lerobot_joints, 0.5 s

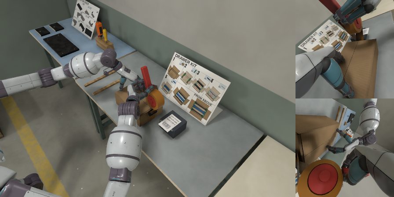R joints 86 51 -50 107 59 -25 -74, 885 -156 260, 99 6 -14, -6 100 -4, 17, tips 16 35 153, 30 68 153, 5 77 155. L joints 94 23 -50 83 59 -74 0, 883 9 123, 2 -1 -100, -71 70 -2, 111, tips 22 7 154, 30 -124 154, 6 -125 154. Torso joints 390. Base. Camera 361 -809 1009, 44 55 -71, 78 -63 0
{"right_j1.pos": 85.5, "right_j2.pos": 51.1, "right_j3.pos": -50.4, "right_j4.pos": 107.4, "right_j5.pos": 58.7, "right_j6.pos": -24.6, "right_j7.pos": -73.8, "right_grip.pos": 15, "right_thumb_x.pos": 16.0, "right_thumb_y.pos": 35.1, "right_thumb_z.pos": 153.3, "right_index_x.pos": 30.0, "right_index_y.pos": 68.3, "right_index_z.pos": 152.6, "right_middle_x.pos": 5.1, "right_middle_y.pos": 77.2, "right_middle_z.pos": 155.2, "left_j1.pos": 93.9, "left_j2.pos": 23.3, "left_j3.pos": -49.9, "left_j4.pos": 82.6, "left_j5.pos": 59.5, "left_j6.pos": -74.3, "left_j7.pos": -0.3, "left_grip.pos": 94, "left_thumb_x.pos": 21.5, "left_thumb_y.pos": 7.3, "left_thumb_z.pos": 153.6, "left_index_x.pos": 30.2, "left_index_y.pos": -124.3, "left_index_z.pos": 154.2, "left_middle_x.pos": 5.9, "left_middle_y.pos": -124.5, "left_middle_z.pos": 154.2, "t1.pos": 390.1, "forward.pos": 0.0, "left.pos": 0.0, "turn_left.pos": 0.0}

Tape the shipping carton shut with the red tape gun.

{"right_j1.pos": 88.9, "right_j2.pos": 48.3, "right_j3.pos": -52.0, "right_j4.pos": 107.8, "right_j5.pos": 54.9, "right_j6.pos": -31.9, "right_j7.pos": -73.6, "right_grip.pos": 2, "right_thumb_x.pos": 39.2, "right_thumb_y.pos": 77.7, "right_thumb_z.pos": 135.6, "right_index_x.pos": 29.4, "right_index_y.pos": 58.4, "right_index_z.pos": 148.6, "right_middle_x.pos": 6.2, "right_middle_y.pos": 57.1, "right_middle_z.pos": 145.2, "left_j1.pos": 93.3, "left_j2.pos": 23.3, "left_j3.pos": -49.9, "left_j4.pos": 82.2, "left_j5.pos": 59.3, "left_j6.pos": -73.5, "left_j7.pos": -0.5, "left_grip.pos": 81, "left_thumb_x.pos": 22.5, "left_thumb_y.pos": -0.4, "left_thumb_z.pos": 155.1, "left_index_x.pos": 30.2, "left_index_y.pos": -124.4, "left_index_z.pos": 154.2, "left_middle_x.pos": 5.4, "left_middle_y.pos": -124.2, "left_middle_z.pos": 154.8, "t1.pos": 389.8, "forward.pos": 0.0, "left.pos": 0.0, "turn_left.pos": 0.0}
